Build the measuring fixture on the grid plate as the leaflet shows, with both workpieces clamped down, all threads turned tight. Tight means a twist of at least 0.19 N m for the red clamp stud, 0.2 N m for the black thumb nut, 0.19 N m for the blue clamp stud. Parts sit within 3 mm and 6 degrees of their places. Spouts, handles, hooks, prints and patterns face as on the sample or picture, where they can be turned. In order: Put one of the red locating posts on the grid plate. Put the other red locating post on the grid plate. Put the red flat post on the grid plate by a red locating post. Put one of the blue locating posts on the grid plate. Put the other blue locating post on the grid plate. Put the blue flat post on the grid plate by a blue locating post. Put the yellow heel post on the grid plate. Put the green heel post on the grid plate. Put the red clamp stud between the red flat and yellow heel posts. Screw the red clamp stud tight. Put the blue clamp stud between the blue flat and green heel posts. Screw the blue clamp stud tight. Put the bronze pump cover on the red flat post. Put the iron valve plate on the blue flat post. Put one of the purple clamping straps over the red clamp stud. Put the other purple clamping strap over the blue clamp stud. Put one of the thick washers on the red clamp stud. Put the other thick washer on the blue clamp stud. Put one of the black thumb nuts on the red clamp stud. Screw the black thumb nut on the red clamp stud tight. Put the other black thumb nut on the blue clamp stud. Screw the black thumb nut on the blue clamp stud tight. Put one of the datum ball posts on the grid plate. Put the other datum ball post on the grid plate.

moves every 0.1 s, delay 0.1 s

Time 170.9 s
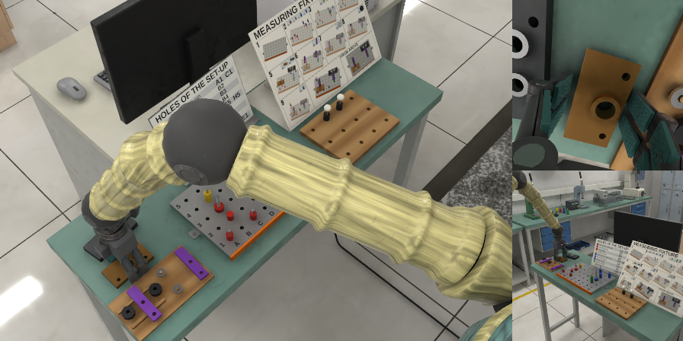C553 R409800412500600500573500432070e472649373

R500500500500500500460
R500500500500500500490
R500500500500500500490
R501500501500501500490
hold
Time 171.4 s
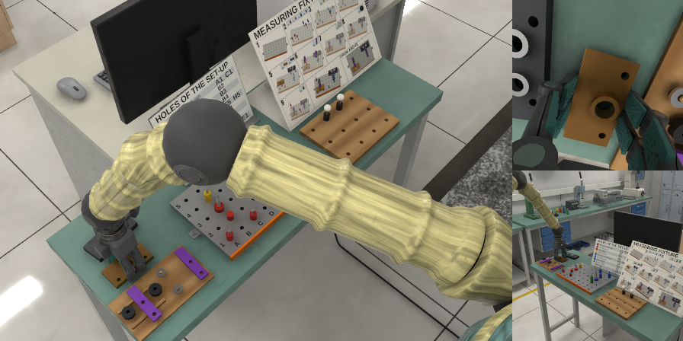C553 R408800412500600500573500432058e472649373

R501500500500500500500
hold
R500500500
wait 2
R500492499
R503483501
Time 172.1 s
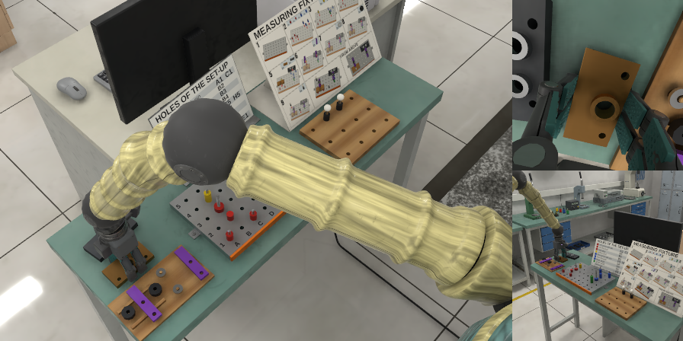C553 R409800412500600500572500431058e472649373

R515474506
R530469511
R540471515
R545474518500501500500
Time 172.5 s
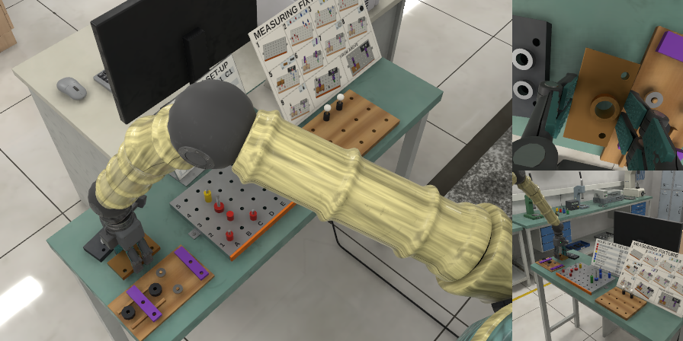C553 R416792415500600501572500431058e476639374

R547478519e525468520
R547480518e526471521
R548481518
R549481519500501499500
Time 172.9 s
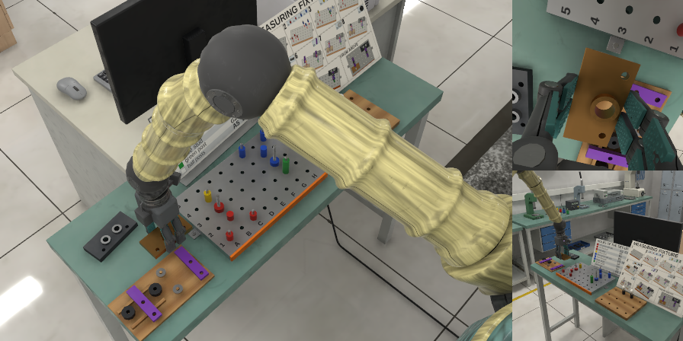C553 R436783423500600501572501430058e487624382

R549483520
R549486520500501499500
R549491519500501500500
R546496518
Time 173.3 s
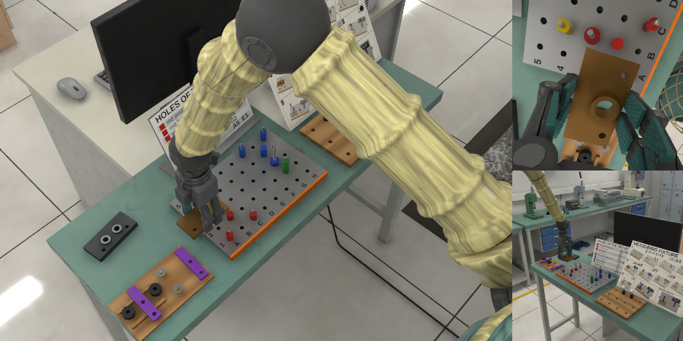C553 R457776432500600500571500430058e499614391

R534507513
R520517508
R508520503
R502515501
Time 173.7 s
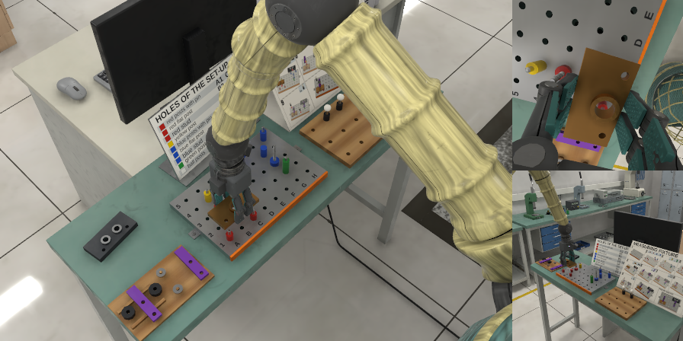C553 R473780438500600500571500429058e506613400

R501506499
hold
hold
hold
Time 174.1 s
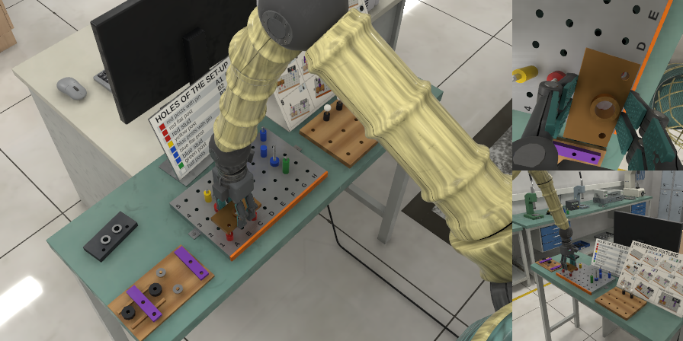C553 R473784438500600500571500429058e505617402

R499498499
R499497499
R499497499
hold
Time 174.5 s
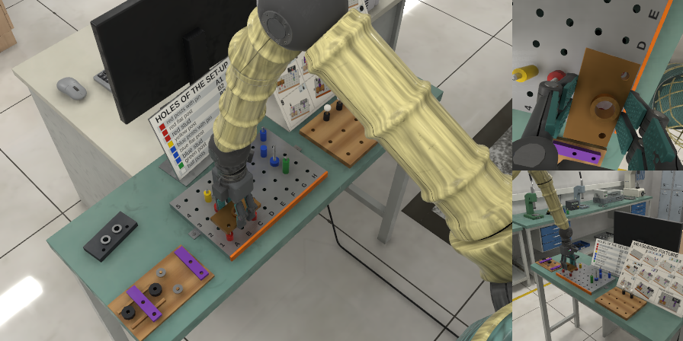C553 R473784438500600500571500429058e505617402

hold
hold
R500501499
R500504499
R500505499
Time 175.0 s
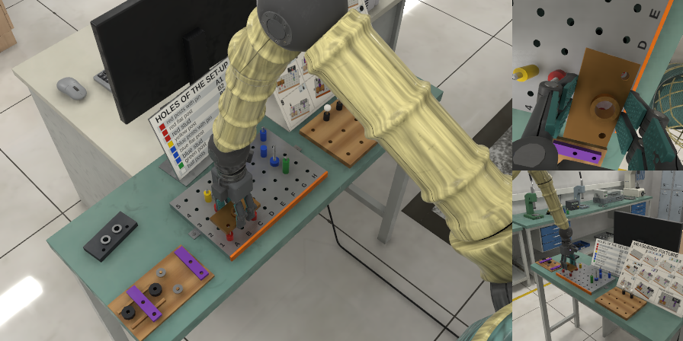C553 R473785438500600500571500429058e504617402

R500505499
R501505499
R501505500500499500500
R500505500
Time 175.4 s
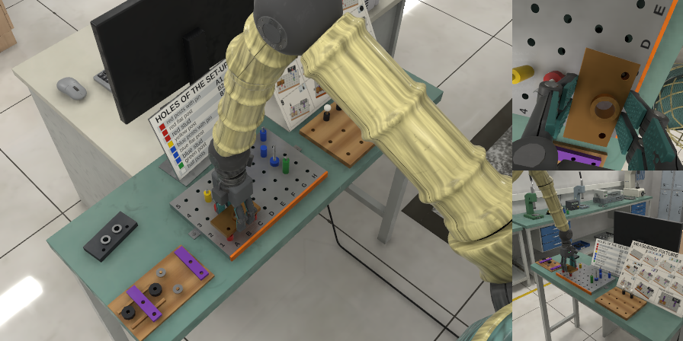C553 R473788438500600500571500429058e503620403

R500505499
R500503499
hold
hold
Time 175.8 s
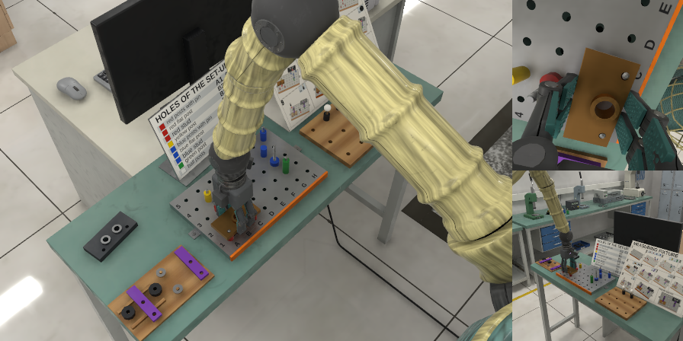C553 R473791438500600500571500430058e502622404

R501499499
R501500499500501500510
R500499499500500500508
hold
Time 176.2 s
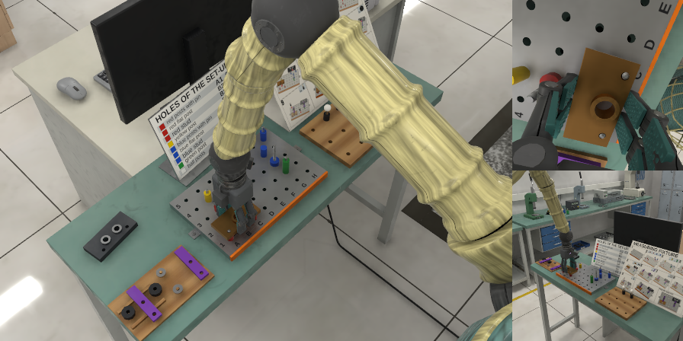C553 R473791438500600500571500429059e502622404

R500500500500500500500
R501499501
R501492500
R500483499
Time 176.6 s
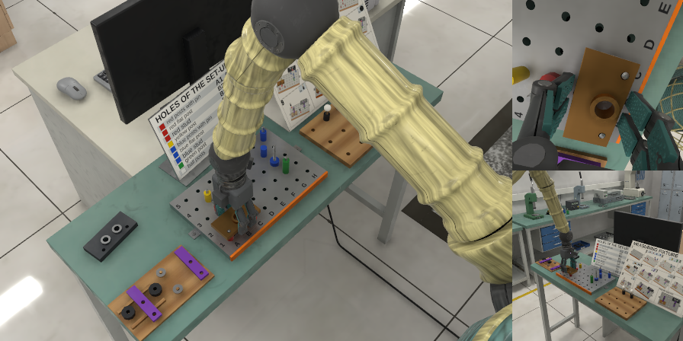C553 R473790438500600500571500430066e502621404

R494473499e508481490
R486468498e507480485
R472474496500498500500
R460485497
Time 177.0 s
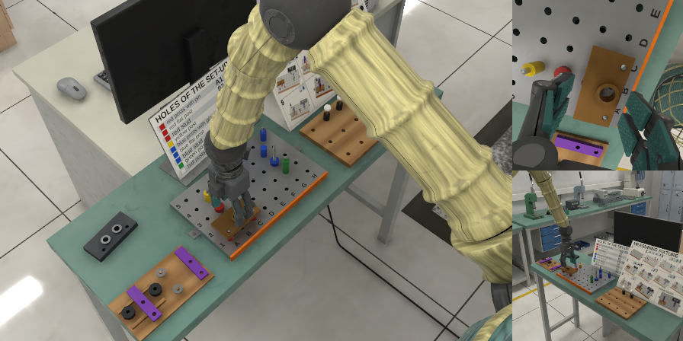C553 R470780437500600500571500430066e505614400

R452495497500498499500
R449503496500497499514
R449507495500497500500
R450508495500497501500
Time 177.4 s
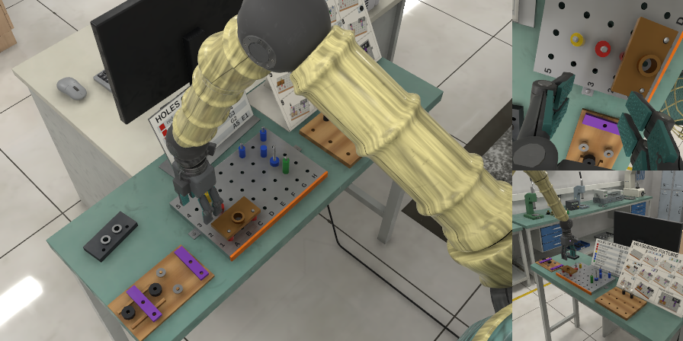C553 R450777436501600500574499432066e497618391

R449509495500497501500
R449510495500497501500
R450512495500497501500e480530495
R451513496e481532496
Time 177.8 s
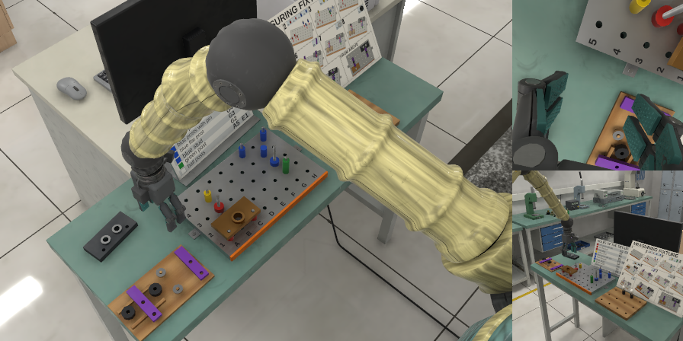C553 R428781434501600500577499436080e486630387

R451514497501498501500e481535495
R452515497501497501500
R458515497
R466514497500498501500
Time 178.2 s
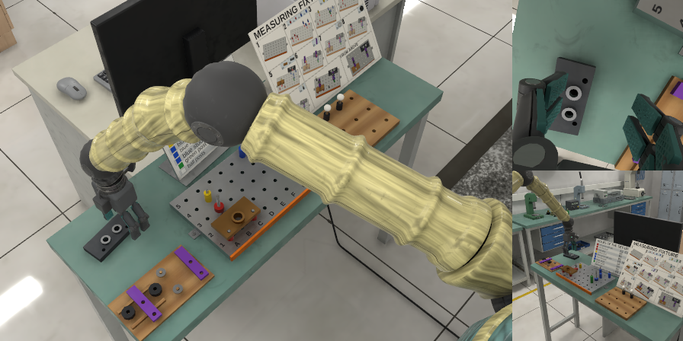C553 R406787432501600500579499439080e478646385

R481512499
R493511500
R499506501
R500501500
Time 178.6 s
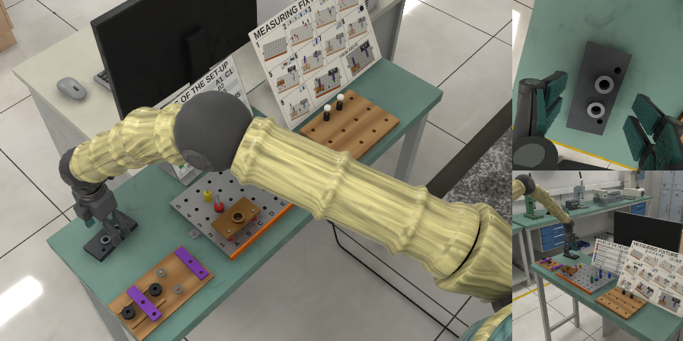C553 R396792431501600500580499440080e474657384

hold
R500500500
R500501500
R500505501
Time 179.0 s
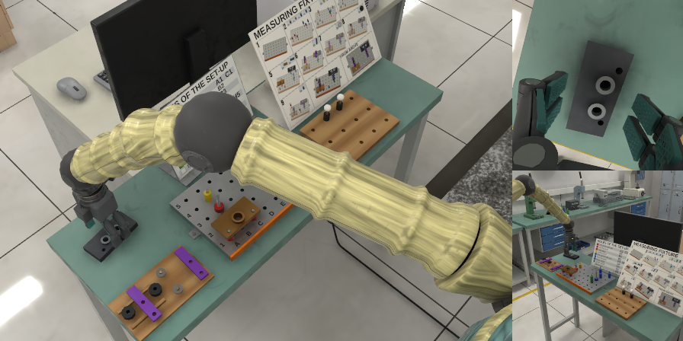C553 R396793431501600500580500440080e474657384

R500510501500499500500
R500512500
R500512500
R500510500
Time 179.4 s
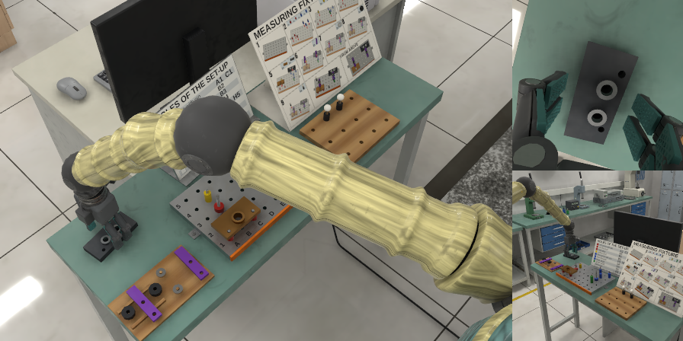C553 R396797432501600500581499441080e473660385

R500508500500500500460
R500504500500500500460
R500501500500500500460
R500499500501500501460
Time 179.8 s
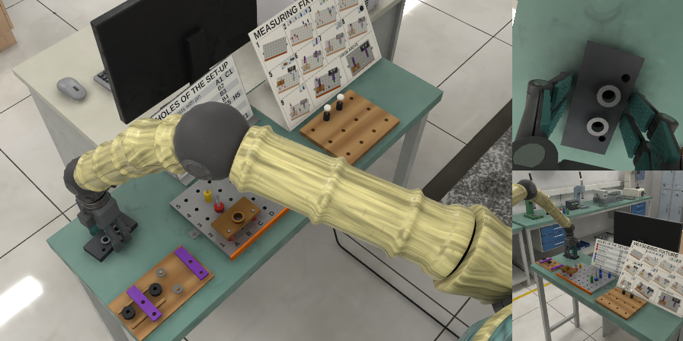C553 R396800432501600500581499441059e473663386

R499498499501500501490
R499491499500500500490
R501481499500498500490
R508466502500493500500
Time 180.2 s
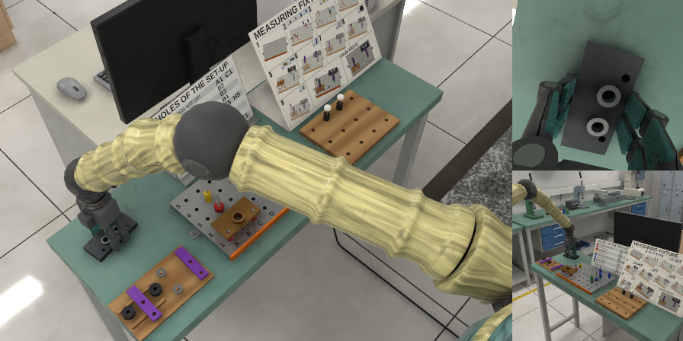C553 R396800432501600500581500441058e473662385

R518456505500487500500
R529458511500477500500
R539467515500468500500
R545476519500463500500
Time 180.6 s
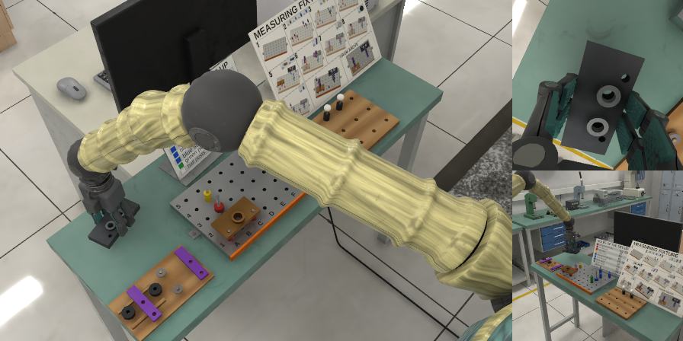C553 R403785434500600501592500460058e479646388

R546480521499462500500
R547483522499461499500e540475542
R546485523500460499500e542479542
R545486525500460500500
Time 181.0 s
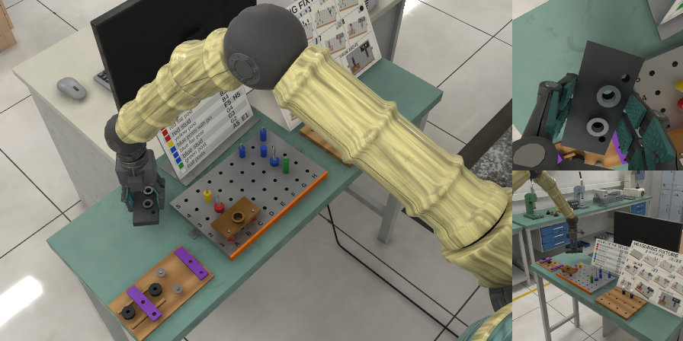C553 R423777444500600500599500517058e495632403

R546487527500459500500
R546488528500459500500
R545489530500459500500
R542490531500460500500
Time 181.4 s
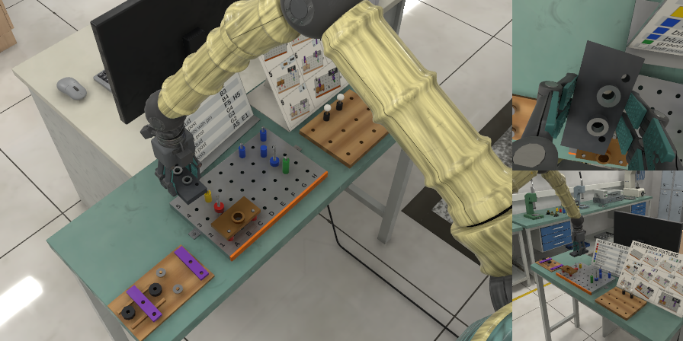C553 R444773456500600501570499572058e515625421

R542491532500459500500
R541492533500459500500
R539492533500460500500e555510534
R538494535501459500500e555515533
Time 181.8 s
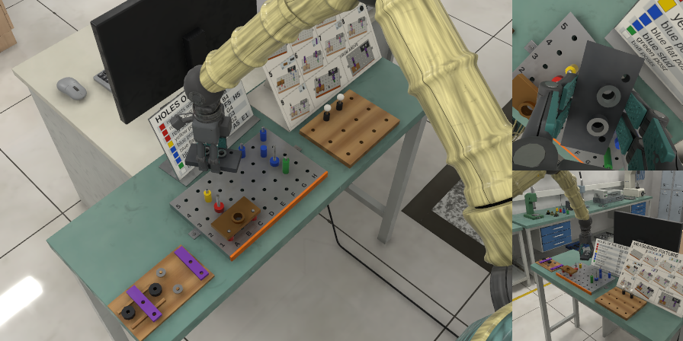C553 R462770470500600500514500599058e539626437

R538496537501459500500e554519530
R536499537500461500500
R533503536500463500500
R524511527501472500500
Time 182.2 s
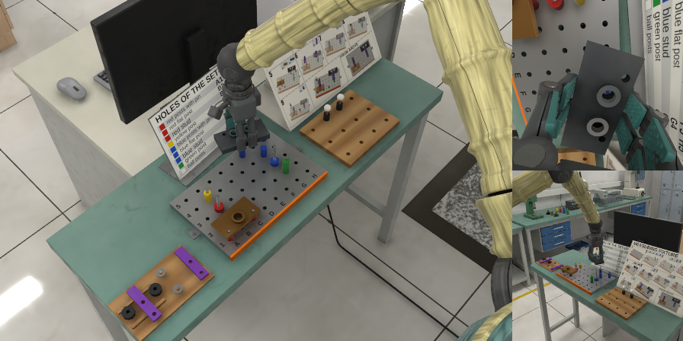C553 R479770486500600500453500588058e563634451

R515518517501482500500
R506517506501491500500
R500512499
R498503496
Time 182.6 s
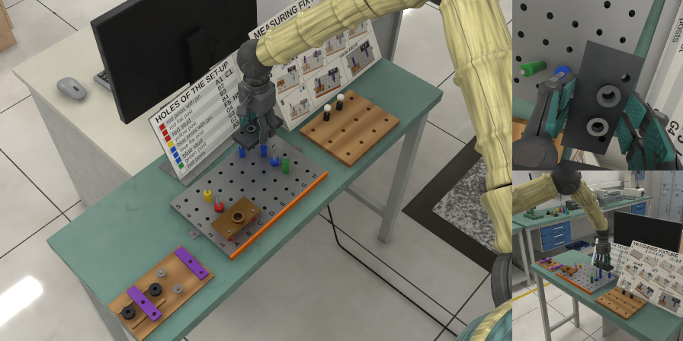C553 R487779496500600500428500570058e570643456

hold
hold
hold
R499497497
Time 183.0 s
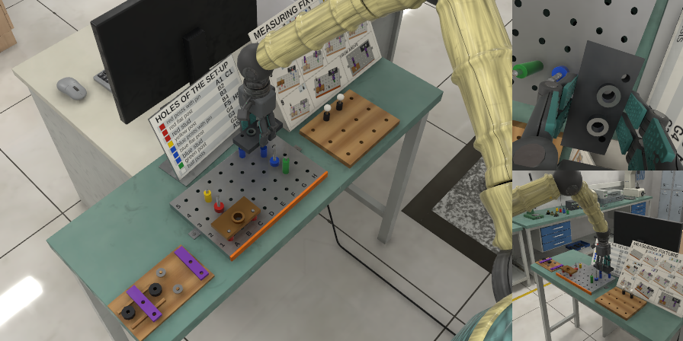C553 R487780496500600500428500570058e569642455

R499497498
R500497498
hold
hold
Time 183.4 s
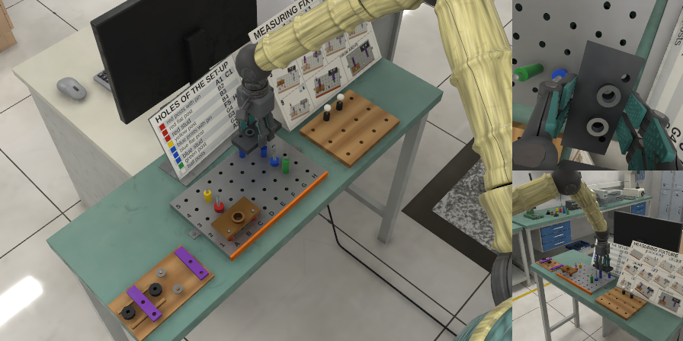C553 R486780495500600501428500570058e568642455

hold
hold
R502502501
R501504498
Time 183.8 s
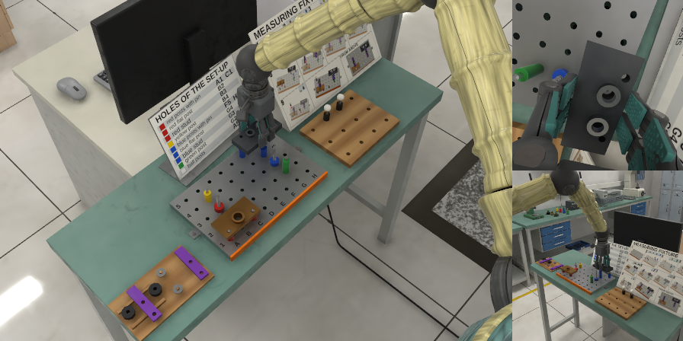C553 R487780495500600500428500570058e569644456

R499503497
R498502496
R498504496
R500508497e498511504
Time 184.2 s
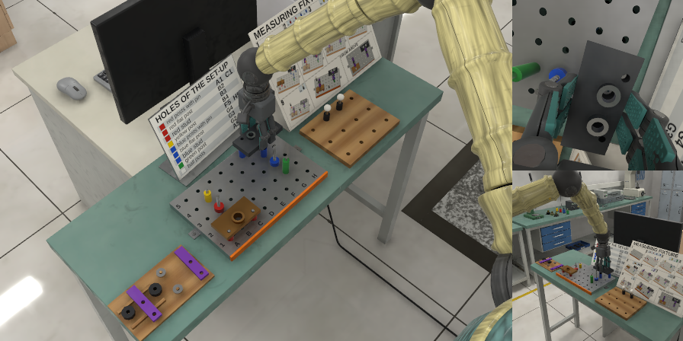C553 R487783495500600500428500570058e568644456

R501512498
R501513500
R500504501
hold
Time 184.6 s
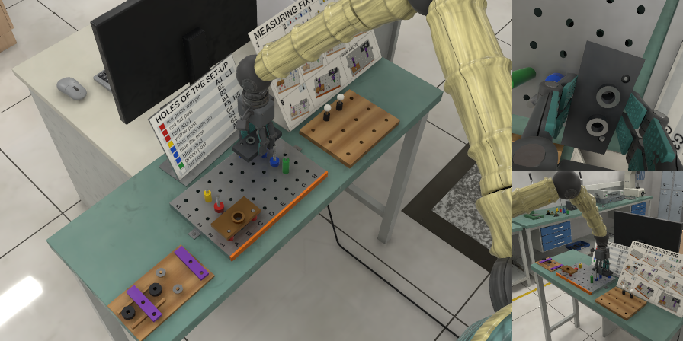C553 R486788495501600501429500570058e566648457

R502499500
R502499500500501500500
R501499499
R500499499500500500500
